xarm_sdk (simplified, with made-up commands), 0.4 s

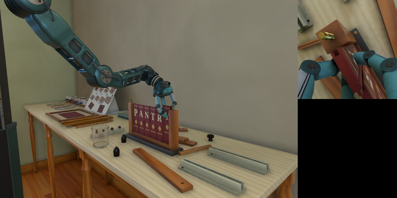R 531 272 172, 19 -34 -92, -89 35 -31, 4, tips 0 -6 150, 16 9 152, -5 3 151. Base. Camera 431 -654 364, 1 99 -13, 100 -2 -2
arm.set_servo_cartesian([530.6, 271.6, 171.7, -161.4, -13.4, -115.8])
arm.set_gripper_position(21)
arm.move_thumb(0.0, -5.7, 149.7)
arm.move_index(16.0, 9.2, 152.2)
arm.move_middle(-5.4, 3.1, 151.0)
base.move(0.0, 0.0, 0.0)

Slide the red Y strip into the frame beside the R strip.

arm.set_servo_cartesian([530.6, 271.3, 153.9, -161.4, -13.3, -115.8])
arm.set_gripper_position(199)
arm.move_thumb(0.0, 19.3, 131.7)
arm.move_index(-22.0, -13.2, 119.8)
arm.move_middle(28.3, -16.1, 117.3)
base.move(0.1, 0.0, 0.0)
